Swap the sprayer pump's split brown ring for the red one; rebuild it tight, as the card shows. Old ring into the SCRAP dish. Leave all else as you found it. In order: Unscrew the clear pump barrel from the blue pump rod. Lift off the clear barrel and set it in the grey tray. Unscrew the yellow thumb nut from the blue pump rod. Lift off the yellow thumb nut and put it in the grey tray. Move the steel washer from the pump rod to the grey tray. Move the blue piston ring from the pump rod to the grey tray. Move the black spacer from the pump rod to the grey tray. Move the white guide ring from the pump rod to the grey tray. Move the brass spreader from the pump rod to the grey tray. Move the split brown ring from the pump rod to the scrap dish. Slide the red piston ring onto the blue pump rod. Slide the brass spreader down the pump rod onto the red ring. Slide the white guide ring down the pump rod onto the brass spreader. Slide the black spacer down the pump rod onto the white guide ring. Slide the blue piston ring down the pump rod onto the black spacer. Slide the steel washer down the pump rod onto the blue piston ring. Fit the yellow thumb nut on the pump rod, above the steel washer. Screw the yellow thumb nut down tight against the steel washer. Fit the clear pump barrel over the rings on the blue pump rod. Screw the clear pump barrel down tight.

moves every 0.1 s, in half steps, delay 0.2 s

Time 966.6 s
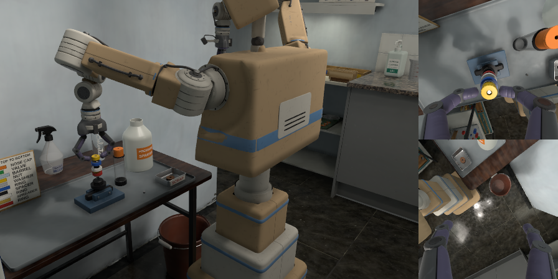C521 R510565612500600500479500598126t500426646i500574647e568489601 L403624517500600500566500576032t500525630i500476630e417532469

L504498499500376500500
L502496499500376500500e500504506
L502498499500378500500
L502496501500380500500e502498509
L502498499500376500500
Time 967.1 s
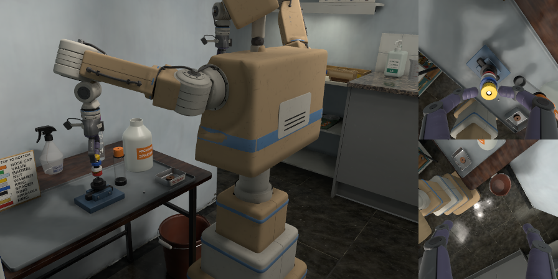C521 R510565612500600500479500598126t500426646i500574647e568489601 L403624517500600500465500594032t500525630i500476630e416535468

L502496499500380500500e501500504
L502498499498376499500e502498509
L502496501498376499500
L504496501500378500500e501500504
L502498499500378500500
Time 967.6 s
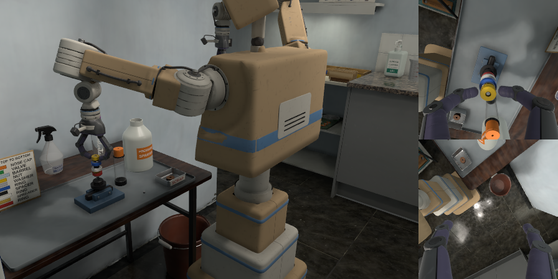C521 R510564612500600500479500598126t500426646i500574647e568489601 L403624517501600500401501513032t500525630i500476630e416535469

L502496499500378500500e501498504
L502498499500376500500
L502498499500376500500e501498504
L503498497500378500500e501500504
L502496499500376500500
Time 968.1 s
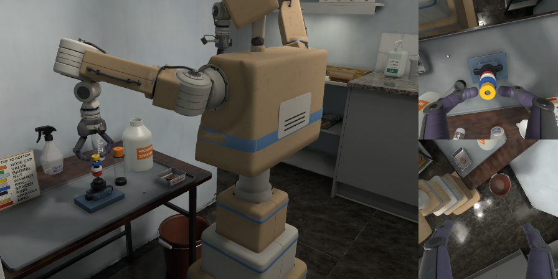C521 R510564612500600500479500598126t500426646i500574647e568489601 L404624517500600500441500419032t500525630i500476630e416535468

L502498499500378500500e501500504
L502498499500376500500
L502496501500376500500e502496507
L502498499500374500500
L502496499500384500500e499506504
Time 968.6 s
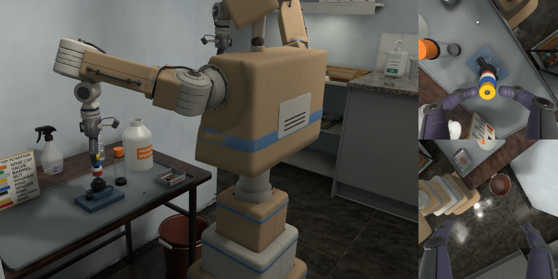C521 R510565612500600500479500598126t500426646i500574647e568489601 L404624517500600500544500410032t500525630i500476630e416535468

L502496499500424500500
hold
hold
hold
Lt500494500i500505500
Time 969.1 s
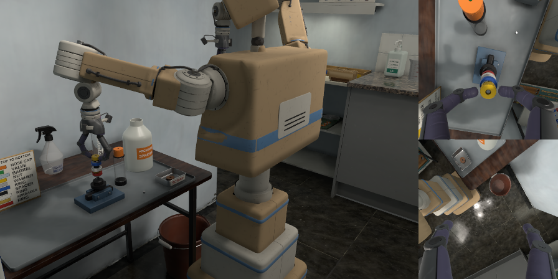C521 R510565612500600500479500598126t500426646i500574647e568489601 L403624517500600500590500456032t500525630i500476630e415536468

hold
Lt500495500i500505500
L502498499500502500500t500502500i500505500
Lt500501499i500502499
L502498499500510500500t500498498i500506497
L504498499500550500500t500494497i500510495
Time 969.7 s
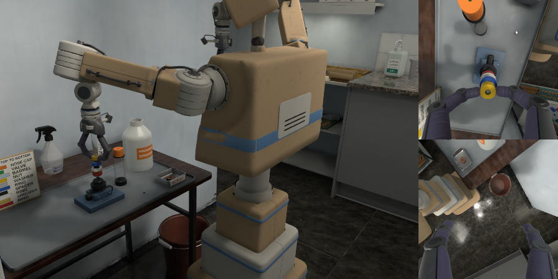C521 R510565612500600500479500598126t500426646i500574647e568489601 L403624517500600500589500455023t500521630i500481631e415536468

L504496499500592500500t500493497i500511494
L504496499500616500500t500496498i500510495e506482510
L504496499500622500500t500495498i500511495
L504496499500622500500
L504496499500624500500
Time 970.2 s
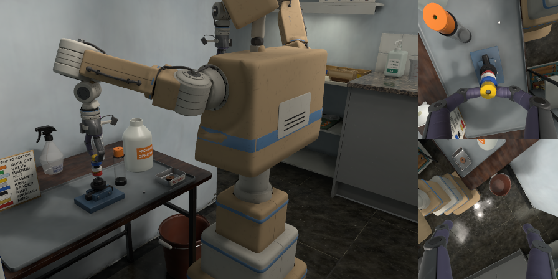C521 R510565612500600500479500598126t500426646i500574647e568489601 L403624517500600500545500411021t500519629i500482630e416533469

L505496497500626500500
L505496497500624500500
L505496497500624500500e501500504
L503496497500626500500
L503498495500624500500e499506504
